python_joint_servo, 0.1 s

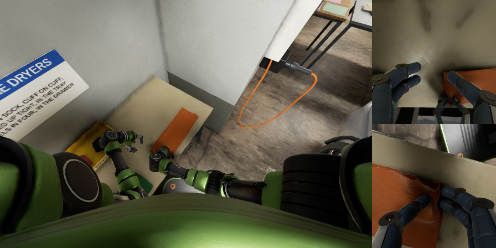R joints -68 8 68 -47 -75 -85, 324 137 838, 9 -2 -100, -96 26 -9, 15, tips 0 -14 146, 12 20 146, -12 16 147. L joints 34 -11 103 41 -86 110, 374 321 917, -8 -13 -99, 79 -62 2, 42, tips 0 30 146, 12 -29 146, -12 -29 146. Torso joints 798. Base. Head 0 63. Camera 94 2 1784, 45 0 -89, 0 -100 0
right.servo_j([-1.181, 0.136, 1.189, -0.816, -1.306, -1.479])
right.gripper.move(0.015)
right.move_thumb(0.000, -0.014, 0.146)
right.move_index(0.012, 0.020, 0.146)
right.move_middle(-0.012, 0.016, 0.147)
left.servo_j([0.592, -0.197, 1.795, 0.722, -1.495, 1.920])
left.gripper.move(0.042)
left.move_thumb(0.000, 0.030, 0.146)
left.move_index(0.012, -0.029, 0.146)
left.move_middle(-0.012, -0.029, 0.146)
torso.move(0.798)
base.move(0.000, 0.000, 0.000)
head.move(0.000, 1.100)

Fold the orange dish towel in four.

right.servo_j([-1.187, 0.138, 1.172, -0.846, -1.304, -1.459])
right.gripper.move(0.006)
right.move_thumb(0.000, -0.010, 0.146)
right.move_index(0.012, 0.016, 0.146)
right.move_middle(-0.012, 0.011, 0.147)
left.move_thumb(0.000, 0.030, 0.145)
head.move(0.001, 1.099)
